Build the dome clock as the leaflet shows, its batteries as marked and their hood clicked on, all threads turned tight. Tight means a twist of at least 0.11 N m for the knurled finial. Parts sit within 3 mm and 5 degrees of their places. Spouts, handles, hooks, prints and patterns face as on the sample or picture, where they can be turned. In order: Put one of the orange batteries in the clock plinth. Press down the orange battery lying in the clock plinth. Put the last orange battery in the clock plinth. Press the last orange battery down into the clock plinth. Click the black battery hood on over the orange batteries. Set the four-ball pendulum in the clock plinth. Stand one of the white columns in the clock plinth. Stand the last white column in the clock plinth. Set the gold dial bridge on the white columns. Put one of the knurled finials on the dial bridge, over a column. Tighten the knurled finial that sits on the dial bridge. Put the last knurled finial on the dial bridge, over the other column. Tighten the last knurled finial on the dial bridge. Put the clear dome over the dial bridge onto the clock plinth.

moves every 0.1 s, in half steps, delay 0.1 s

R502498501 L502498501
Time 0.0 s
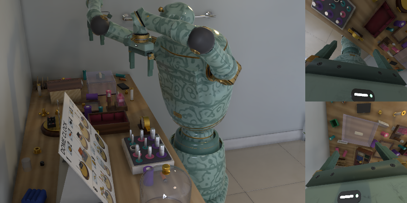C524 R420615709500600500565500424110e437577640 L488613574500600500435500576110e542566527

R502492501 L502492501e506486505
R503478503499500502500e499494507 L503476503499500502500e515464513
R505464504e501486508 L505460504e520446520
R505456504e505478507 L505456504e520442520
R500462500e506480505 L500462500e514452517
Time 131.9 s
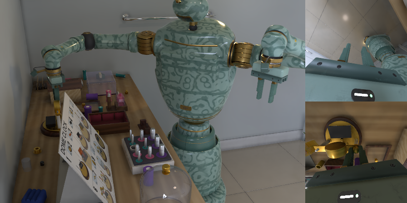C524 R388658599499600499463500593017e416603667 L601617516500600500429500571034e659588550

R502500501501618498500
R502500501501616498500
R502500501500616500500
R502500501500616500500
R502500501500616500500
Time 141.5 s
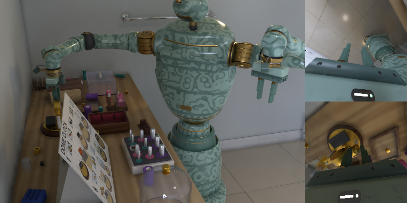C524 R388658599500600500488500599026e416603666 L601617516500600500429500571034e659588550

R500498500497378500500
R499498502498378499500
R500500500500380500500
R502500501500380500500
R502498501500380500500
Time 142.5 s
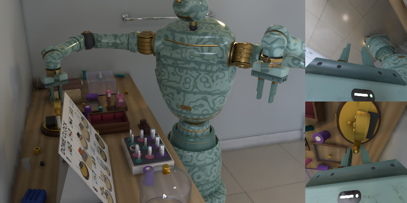C524 R388658599499600500421500438026e416602666 L601617516500600500429500571034e659589550

R499500502500380500500
R499500502500382500500
R500498500500388500500
R502498501500430500500
R502500501500474500500
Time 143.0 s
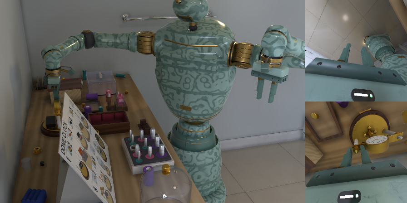C524 R388658599500600500521500402026e416601666 L601617516500600500429500571034e659589550

hold
hold
R500498500500502500474
hold
hold
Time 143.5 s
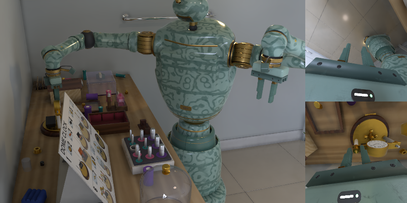C524 R388658599500600500541500409017e416601666 L601617516500600500429500571034e659589550

hold
R500498500500508500500
R500500500500548500500
R500500500500592500500
R500500500500614500500
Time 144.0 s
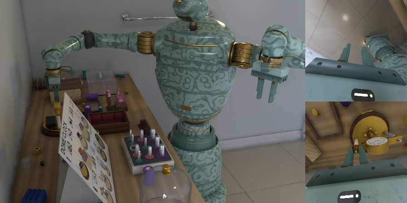C524 R388658599500600500517500402017e416601666 L601617516500600500429500571034e659589550

R500500500500616500500
R499500502502618501500
R499500502502618501500
R502500501500620500500
R502500501500620500500e500496503
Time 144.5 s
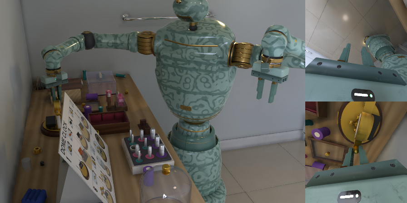C524 R388658599499600500421499439017e416602666 L601617516500600500429500571034e659589550

R502500501500618500500
R502500501500616500500
R502500501500618500500
R502500501500620500500
R502500501501618498500
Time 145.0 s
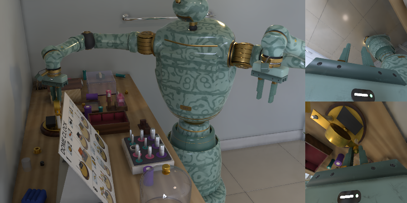C524 R388658599499600499410500543017e416602667 L601617516500600500429500571034e659589550

R502500501501618498500
R502500501500618500500
R502500501500618500500
R502500501500618500500
R502500501500618500500
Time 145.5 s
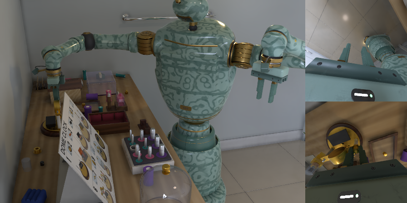C524 R388658599499600499497501600017e416603667 L601617516500600500429500571034e659589550

R502500501501618498500e500494500
R502500501501618498500
R502500501500616500500
R502500501500618500500
R502500501501618498500
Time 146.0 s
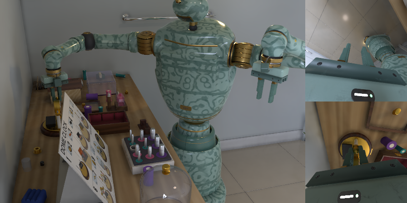C524 R388658599499600499587501549017e416603667 L601617516500600500429500571034e659589550

R502500501501620498500
R500500500500620500500
R500500500500612500500
R500500500500580500500
R502500501500540500500
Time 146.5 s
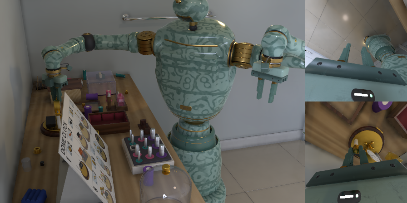C524 R388658599499600500586501450017e416605666 L601617516500600500429500571034e659589550

R502500501500516500500
hold
hold
R500500500500500500510
R500500500500500500509
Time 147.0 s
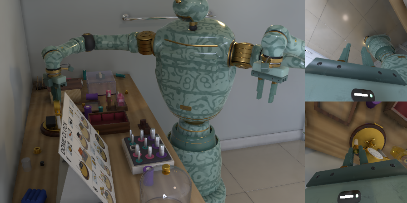C524 R388658599499600500580501440017e416605666 L601617516500600500429500571034e659589550

hold
hold
R502496501
R502486501
R499476502
R500464500
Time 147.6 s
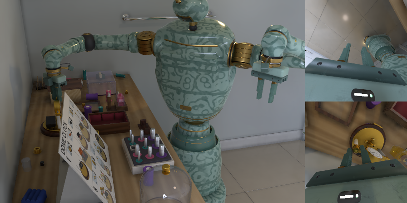C524 R388657599499600500580501441026e416605666 L601617516500600500429500571034e659589550

R500458500
R500464500
R502472501
R502484501
hold
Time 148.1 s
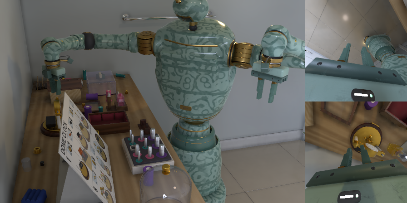C524 R388648599499600500580501440026e416603666 L601617516500600500429500571034e659589550

hold
hold
B502503496
B505507489
B509513480
B513518471
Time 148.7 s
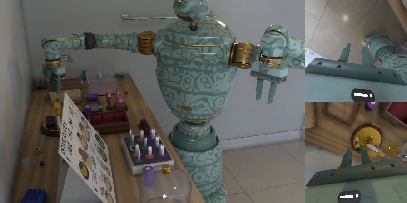C524 R388648601499600500579501439026e417603666 L599617513500600500431500572034e658589547

B517522464
B520526457
B523530452
B524532448
B526533445
